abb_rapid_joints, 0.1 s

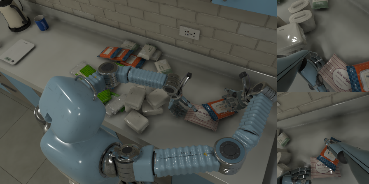R joints 69 80 -64 62 127 -83 36, 523 -348 157, -50 78 -38, 60 -1 -80, 54, tips 57 140 61, 29 204 87, 5 218 91, -20 206 88, -44 176 77. L joints 88 9 -69 74 76 -79 164, 475 -243 69, -4 -86 -51, -17 -50 85, 100, tips 16 -31 126, 25 -148 127, 7 -147 127, -11 -148 122, -28 -151 106. Torso joints 425. Camera -71 -398 1048, 44 37 -82, 50 -86 -11
T_ROB_R: MoveAbsJ [68.8,80.1,-64.4,62.1,127.5,-83.2,35.9], vmax, fine, tool0;
T_ROB_R: g_MoveTo 54.2;
T_ROB_R: Set_thumb [57.0,140.4,60.6];
T_ROB_R: Set_index [29.3,204.5,86.7];
T_ROB_R: Set_middle [4.8,217.7,91.3];
T_ROB_R: Set_ring [-19.7,205.9,87.6];
T_ROB_R: Set_little [-44.5,175.8,76.6];
T_ROB_L: MoveAbsJ [87.7,8.5,-69.4,73.7,76.5,-79.2,163.6], vmax, fine, tool0;
T_ROB_L: g_MoveTo 99.9;
T_ROB_L: Set_thumb [16.4,-30.9,126.3];
T_ROB_L: Set_index [25.0,-147.6,127.3];
T_ROB_L: Set_middle [6.5,-147.1,127.3];
T_ROB_L: Set_ring [-11.3,-148.0,122.4];
T_ROB_L: Set_little [-27.6,-150.9,106.0];
Set_torso [425.0];

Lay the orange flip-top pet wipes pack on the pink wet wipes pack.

T_ROB_R: MoveAbsJ [70.6,78.8,-64.2,58.6,126.8,-85.7,35.4], vmax, fine, tool0;
T_ROB_R: Set_thumb [57.3,140.9,60.7];
T_ROB_R: Set_index [29.2,204.6,86.5];
T_ROB_R: Set_middle [4.7,217.8,91.5];
T_ROB_R: Set_ring [-19.7,206.3,87.4];
T_ROB_R: Set_little [-44.6,175.8,76.6];
T_ROB_L: MoveAbsJ [87.5,8.4,-69.7,74.2,76.1,-79.3,164.6], vmax, fine, tool0;
T_ROB_L: g_MoveTo 100.3;
T_ROB_L: Set_thumb [16.3,-30.8,126.3];
T_ROB_L: Set_index [25.0,-147.7,127.4];
T_ROB_L: Set_middle [6.5,-147.3,127.2];
T_ROB_L: Set_ring [-11.3,-148.3,122.3];
T_ROB_L: Set_little [-27.6,-151.0,106.0];
